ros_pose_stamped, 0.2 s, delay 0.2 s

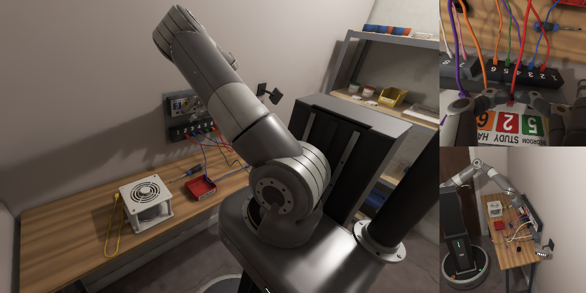R -219 -662 1122, -1 -45 -89, 100 7 -4, 5, tips 0 -16 157, 30 124 158, 0 12 159, -30 123 159. Base. Camera 359 144 1562, -54 -64 -55, -79 61 7
pose: {position: {x: -0.2187, y: -0.6622, z: 1.1224}, orientation: {x: 0.659, y: 0.716, z: -0.171, w: 0.154}}
gripper: {position: 0.0053}
thumb: {thumb_x: 0.0000, thumb_y: -0.0163, thumb_z: 0.1575}
index: {index_x: 0.0303, index_y: 0.1240, index_z: 0.1575}
middle: {middle_x: 0.0000, middle_y: 0.0122, middle_z: 0.1592}
ring: {ring_x: -0.0303, ring_y: 0.1226, ring_z: 0.1590}
base: {forward: 0.0000, left: 0.0000, turn_left: 0.000}

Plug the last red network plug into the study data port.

gripper: {position: 0.0000}
thumb: {thumb_x: 0.0000, thumb_y: -0.0085, thumb_z: 0.1536}
index: {index_x: 0.0303, index_y: 0.1113, index_z: 0.1674}
middle: {middle_x: 0.0000, middle_y: -0.0003, middle_z: 0.1530}
ring: {ring_x: -0.0303, ring_y: 0.1109, ring_z: 0.1681}
